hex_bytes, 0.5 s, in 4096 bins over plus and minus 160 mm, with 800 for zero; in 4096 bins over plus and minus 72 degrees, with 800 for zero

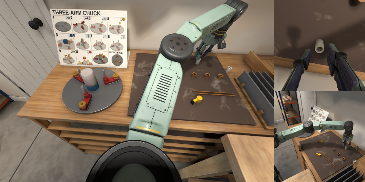R 379 403 602, -3 98 20, -99 0 -17, 36. Camera 1337, 0 78 63, 100 0 0

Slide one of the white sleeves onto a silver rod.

84880195A800800800B35
